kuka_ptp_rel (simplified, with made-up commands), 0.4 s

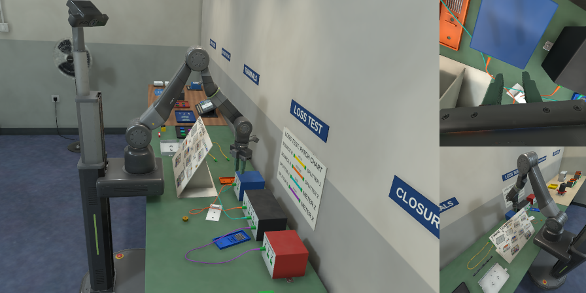R joints 2 43 93 -1 44 -31, 533 -84 163, 1 -1 -100, 49 -87 1, 30. Torso joints 544. Base. Camera 115 -1559 923, 19 90 -39, 98 -18 6

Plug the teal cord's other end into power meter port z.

PTP_REL {A1 -10.59, A2 1.69, A3 -4.12, A4 0.24, A5 2.47, A6 -4.55}
